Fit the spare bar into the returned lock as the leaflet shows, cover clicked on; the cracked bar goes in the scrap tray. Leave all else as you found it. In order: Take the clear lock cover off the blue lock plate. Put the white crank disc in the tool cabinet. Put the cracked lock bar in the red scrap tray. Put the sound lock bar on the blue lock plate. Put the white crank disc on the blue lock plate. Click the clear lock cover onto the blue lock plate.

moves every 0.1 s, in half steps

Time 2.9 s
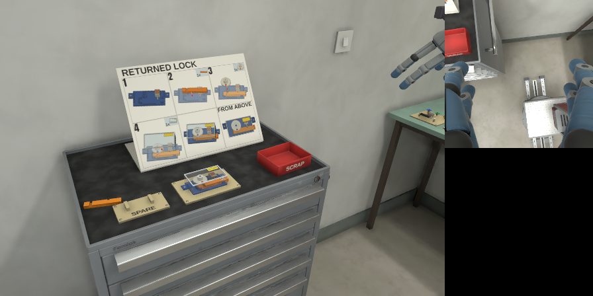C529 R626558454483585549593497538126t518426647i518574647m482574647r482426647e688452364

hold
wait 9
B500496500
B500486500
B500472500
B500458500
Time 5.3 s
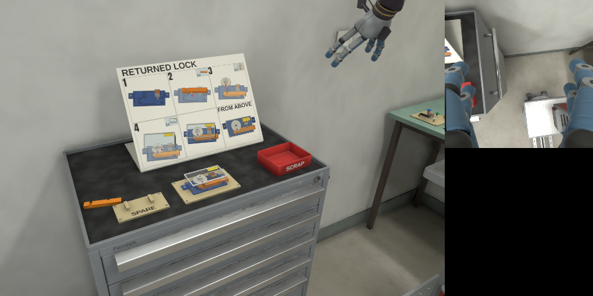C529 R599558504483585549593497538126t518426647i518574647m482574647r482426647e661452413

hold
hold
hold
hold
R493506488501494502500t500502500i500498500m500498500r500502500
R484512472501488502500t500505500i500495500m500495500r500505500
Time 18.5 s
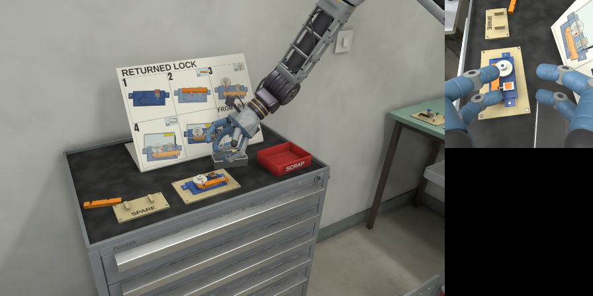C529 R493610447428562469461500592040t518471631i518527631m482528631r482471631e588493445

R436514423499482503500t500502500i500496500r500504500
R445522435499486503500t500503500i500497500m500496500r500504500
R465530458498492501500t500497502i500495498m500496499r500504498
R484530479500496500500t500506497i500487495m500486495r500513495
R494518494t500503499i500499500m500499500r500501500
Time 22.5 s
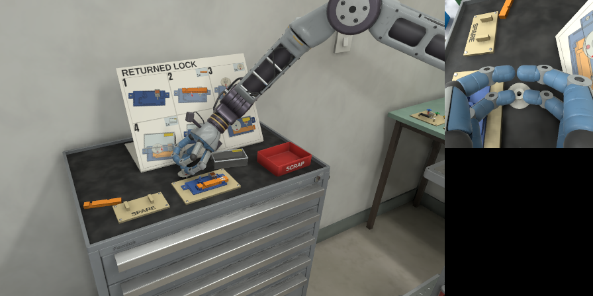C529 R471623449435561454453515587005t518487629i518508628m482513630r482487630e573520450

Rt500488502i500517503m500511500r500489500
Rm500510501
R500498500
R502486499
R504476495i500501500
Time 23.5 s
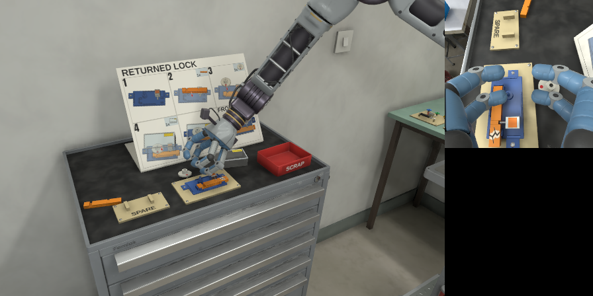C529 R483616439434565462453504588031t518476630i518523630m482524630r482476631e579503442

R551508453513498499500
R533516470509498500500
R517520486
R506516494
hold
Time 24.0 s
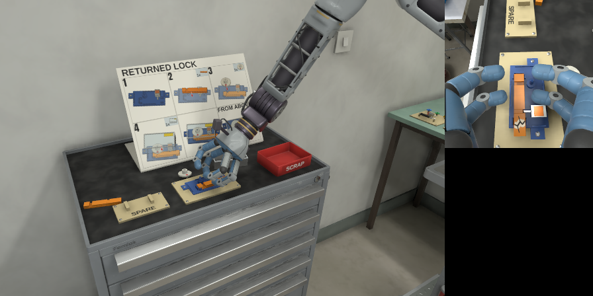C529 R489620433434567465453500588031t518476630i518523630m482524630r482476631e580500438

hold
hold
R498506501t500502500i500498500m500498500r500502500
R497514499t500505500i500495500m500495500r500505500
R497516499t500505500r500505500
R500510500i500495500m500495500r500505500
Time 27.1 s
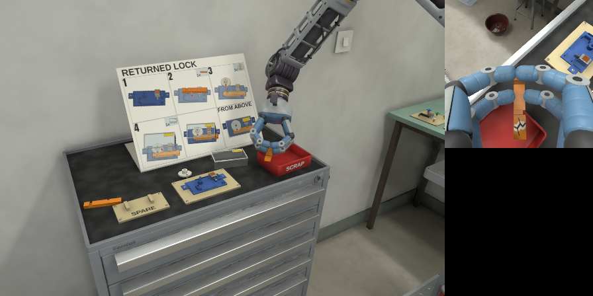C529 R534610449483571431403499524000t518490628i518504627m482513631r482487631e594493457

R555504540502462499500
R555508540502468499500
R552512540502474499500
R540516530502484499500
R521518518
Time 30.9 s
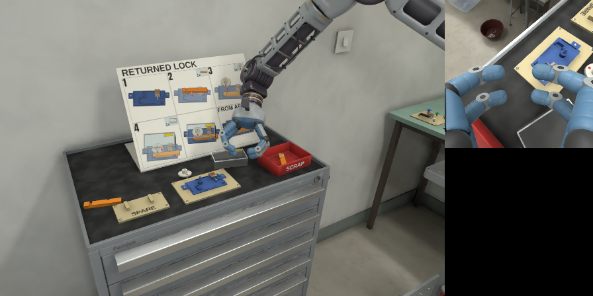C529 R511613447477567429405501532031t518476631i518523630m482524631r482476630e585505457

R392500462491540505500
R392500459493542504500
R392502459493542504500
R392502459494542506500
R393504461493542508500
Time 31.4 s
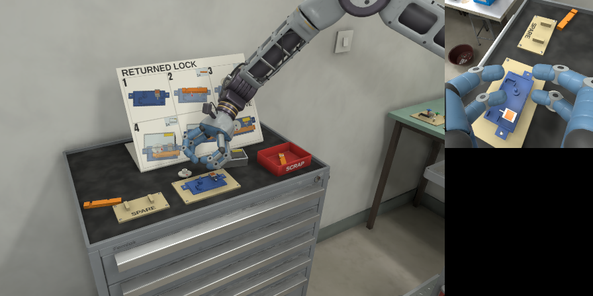C529 R482613437451561438422501563031t518476631i518523630m482524631r482476630e577510448

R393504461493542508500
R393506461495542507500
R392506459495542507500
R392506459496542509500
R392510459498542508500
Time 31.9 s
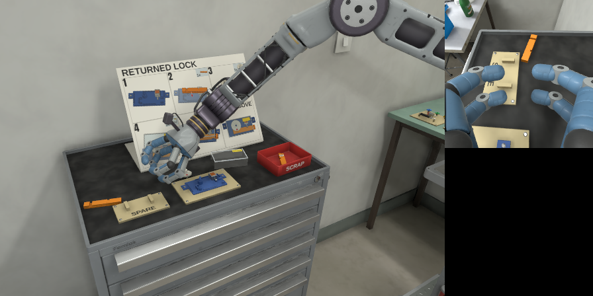C529 R453613427428555457449500586031t518476631i518523630m482524631r482476630e569518436

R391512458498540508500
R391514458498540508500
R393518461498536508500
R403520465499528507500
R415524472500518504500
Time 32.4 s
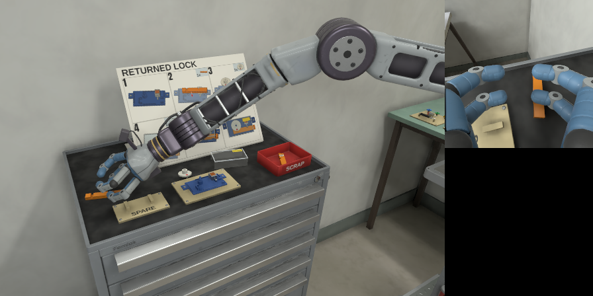C529 R426617417416549479476500597031t518476631i518523630m482524631r482476630e560536422

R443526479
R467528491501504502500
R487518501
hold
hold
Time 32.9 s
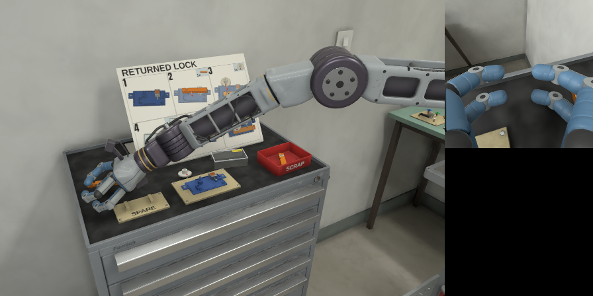C529 R420621416415549481478500598031t518476631i518523630m482524631r482476630e558550419

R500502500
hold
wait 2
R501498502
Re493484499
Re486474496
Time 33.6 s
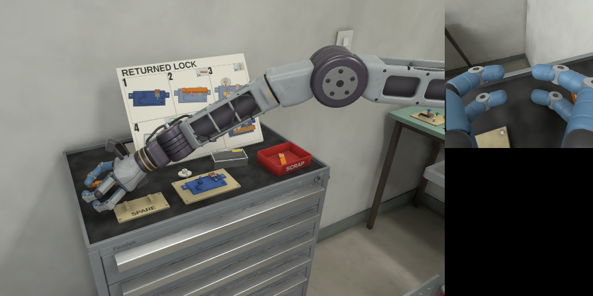C529 R420621416415549481478500598031t518476631i518523630m482524631r482476630e558549419

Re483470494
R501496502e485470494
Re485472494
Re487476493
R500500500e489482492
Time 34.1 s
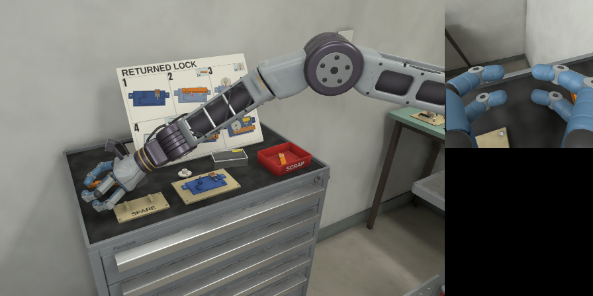C529 R420622416415549481478500598031t518476631i518523630m482524631r482476630e554542418

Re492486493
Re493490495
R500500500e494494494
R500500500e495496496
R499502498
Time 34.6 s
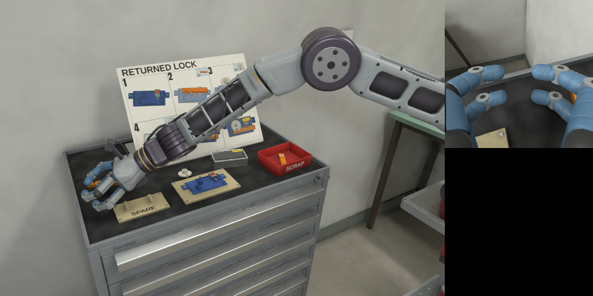C529 R420622416415549481478500598031t518476631i518523630m482524631r482476630e552540416

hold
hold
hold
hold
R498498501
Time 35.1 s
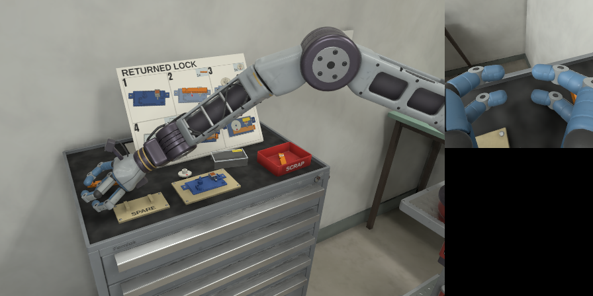C529 R420622416415549481478500598031t518476631i518523630m482524631r482476630e552540416

R497490511
R495480524500502500500
R487478551
R482486574498502501500
R480498587498504501500
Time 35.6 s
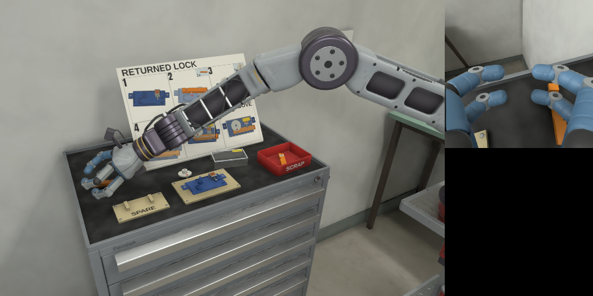C529 R418618426414549482479500598031t518476631i518523630m482524631r482476630e552541421

R481508577
R486516553
R493522529
R498514508
hold
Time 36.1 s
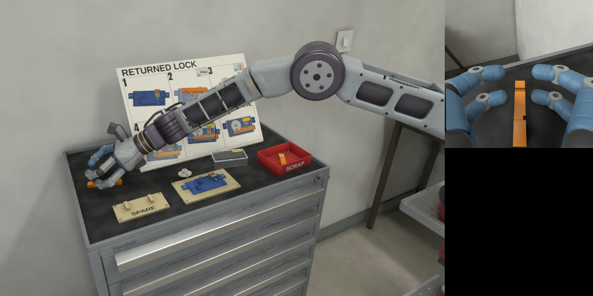C529 R415621437414548483480500598031t518476631i518523630m482524631r482476630e551549427

hold
hold
R500510500500504500500t500503500i500498500m500498500r500502500
R500516500500506500500t500506500i500495500m500495500r500505500
R499518498
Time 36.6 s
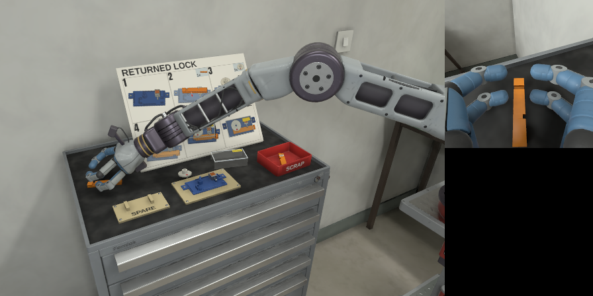C529 R415623438414548485483500599024t518480631i518520630m482521631r482479630e550549427

R497510499i500495500m500495500r500505500
Rt500502500i500495500m500495500r500505500
R500502500t500502500i500495500m500495500r500505500
Rt500503500i500495500m500495500r500505500
Rt500503500i500495500m500495500r500505500
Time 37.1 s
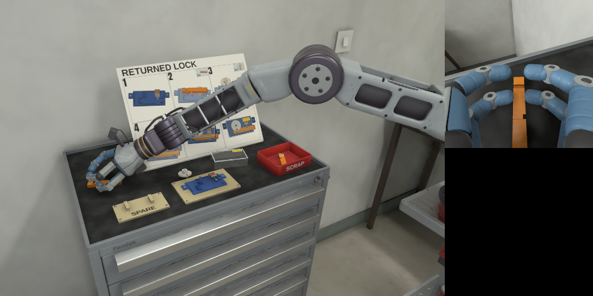C529 R415624438414548485483500599013t518484631i518513630m482514631r482486631e550550427

Rt500504500i500496500m500498500r500501500
Rt500504500m500501500r500499500
Rt500499499i500499500m500498499r500501499
R500498500t500500498i500497498m500495497r500505497
R500488500t500502498i500494497m500491496r500509496
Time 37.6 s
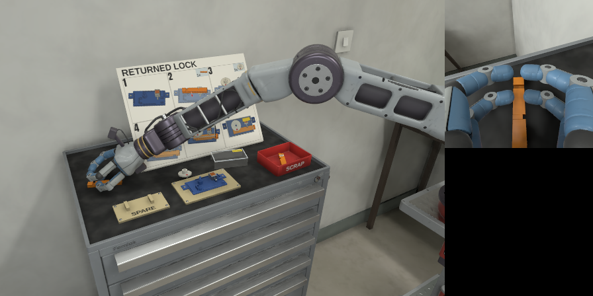C529 R415624438414548485483500599006t518487630i518509630m482513630r482486630e550550427

R502474499t500504498i500493496m500491496r500510496
R509454492502498499500m500491496r500509496
R522440483503496501500
R545436466505494502500m500491495
R567442451510490501500i500499500
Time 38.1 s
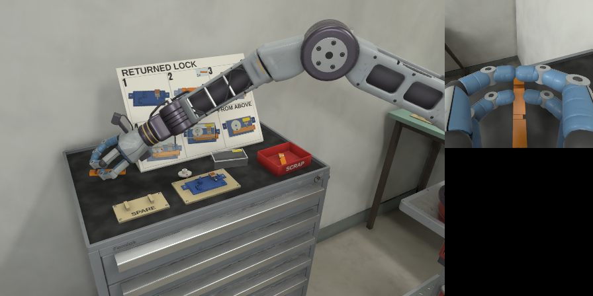C529 R421611433414548484480497598000t518490628i518504627m482513631r482487631e554537425

R583454444513488502500
R594470447513488502500
R602482457511486503500
R607490465511486503500
R610500480511486503500
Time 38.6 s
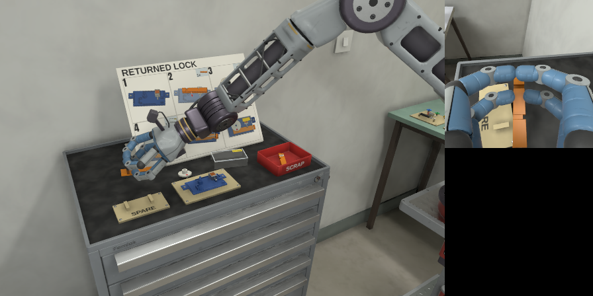C529 R447605421415548479469486594000t518490628i518504627m482513631r482487631e567513419

R614506491511486503500
R613514510512486505500
R610518521512486505500
R605526533511486503500
R600530543511486503500
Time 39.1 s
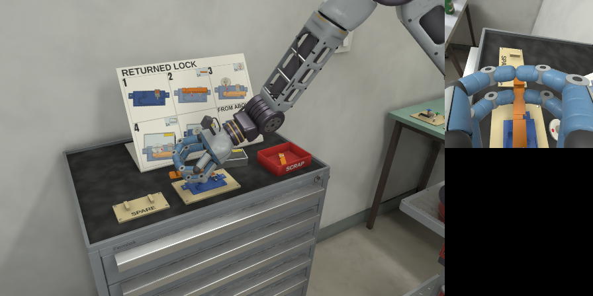C529 R476609424415547474459475588000t518490628i518504627m482513631r482487631e579502423

R587538545509488504500
R575542540506492503500
R550544527
R525536516
R507522505
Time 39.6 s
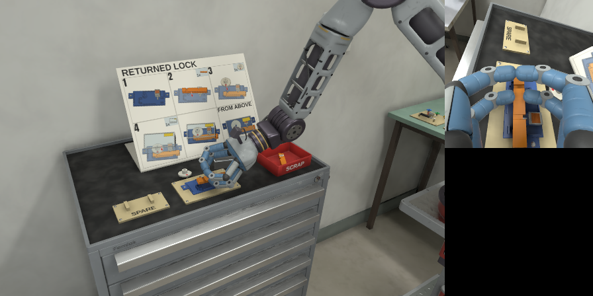C529 R489618431416546472455471585000t518490628i518504627m482513631r482487631e580504432

hold
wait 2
R498502501
R500508500503500496500
R500510500
R500506500503500496500
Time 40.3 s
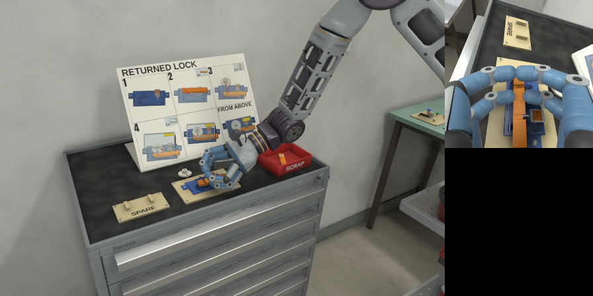C529 R490620432417548472455470584000t518490628i518504627m482513631r482487631e579505433

R499504498
R500502496
R500502496497500499500
R500500496
R497500499490500494500
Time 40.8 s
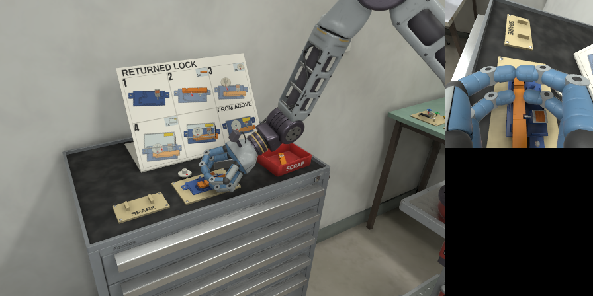C529 R489621431417549472455472584000t518490628i518504627m482513631r482487631e579505432

R495500503477500488500
R495500507468500484500
R496500509467500482500
R498502508473500485500
R500506504
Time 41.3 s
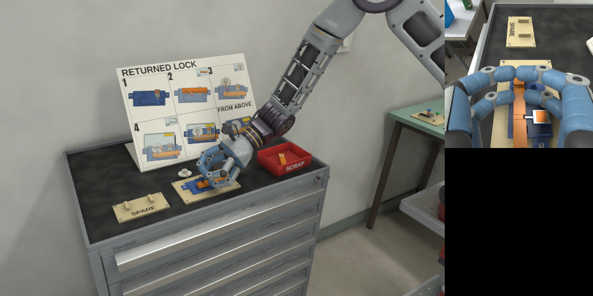C529 R488621432424551460453498588000t518490628i518504627m482513631r482487631e578507437

R501506502
R500504500
hold
R500502500
hold
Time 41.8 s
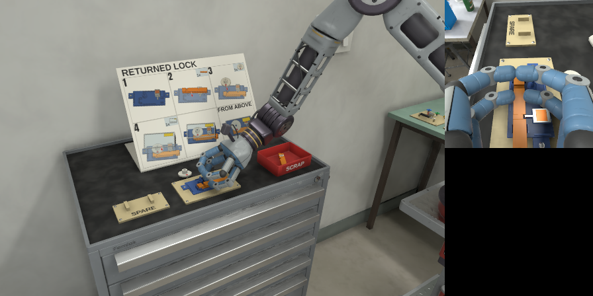C529 R488622432424551460453500588000t518490628i518504627m482513631r482487631e578508437

hold
hold
Rt500499500i500501500m500492496r500507496
R500498500t500494502i500508502m500499498r500500498
Rt500489502i500516503m500507499r500493499
Rt500488502i500518503m500510500r500490500
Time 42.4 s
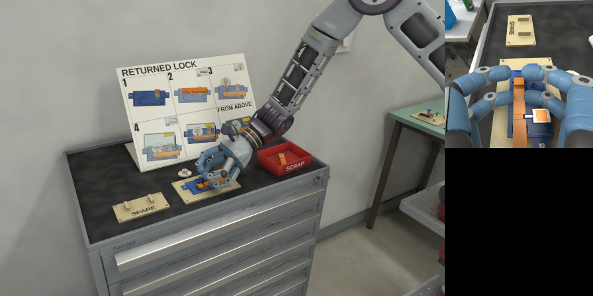C529 R488622432424551460453500588016t518482630i518514630m482516630r482484630e578508437

Rm500510501
R500498500
R500486500i500502500
R496474505499500498500
R482468517499498494500
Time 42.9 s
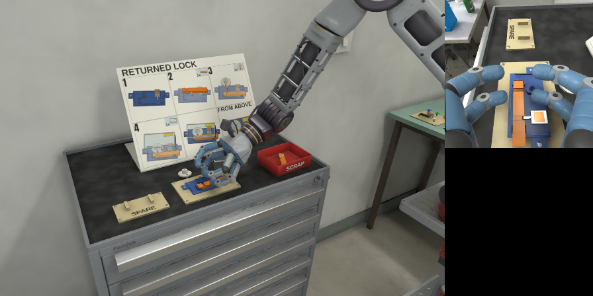C529 R488618433424551459453500588031t518476631i518523631m482524631r482477630e579506437

R463472532496498489500
R445482549496498484500
R435496560494498481500
R437512559494500481500
R448522550496500484500
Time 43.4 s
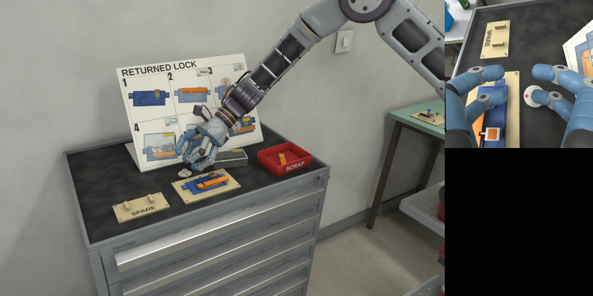C529 R474617446433560456453512587031t518476631i518523631m482524631r482477630e576512441

R467526530
R483524514498500497500
R495514503
hold
R502500499
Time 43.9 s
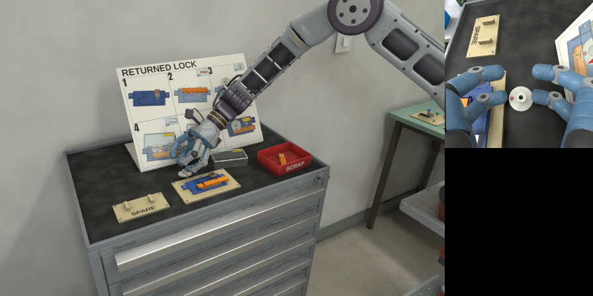C529 R470621449435561455453514587031t518476631i518523631m482524631r482477630e572519444

hold
R500502500t500503500i500498500m500498500r500502500
R502506503498500505500t500507500i500495500m500495500r500505500
R505512504495498507500t500506500m500495500
R505514504i500495500m500495500r500505500
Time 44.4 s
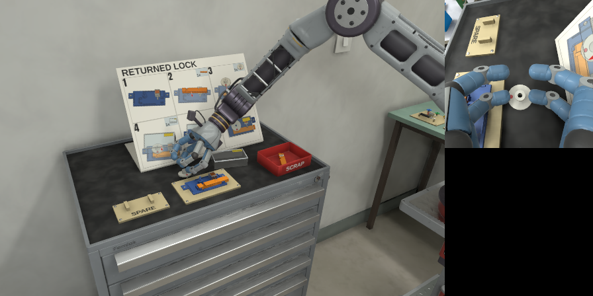C529 R471622450434558453452514586021t518482631i518519631m482519631r482481630e572520445

R501510502499500503500t500502500i500495500m500495500r500505500
Ri500495500m500495500r500505500
Rt500503500i500495500m500495500r500505500
Rt500503500i500495500m500495500r500505500
Rt500504500i500495500m500495500r500504500
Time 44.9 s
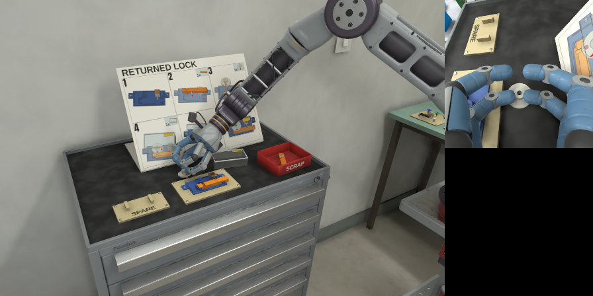C529 R471623450433558453452514586010t518486631i518512631m482513631r482487631e571521446

Rt500504500m500499500r500501500
Rt500502499i500500499m500499499
Ri500498498m500496497r500504497
R500498500t500501498i500495497m500492496r500508496
R502486499t500503497i500493496m500490495r500510495
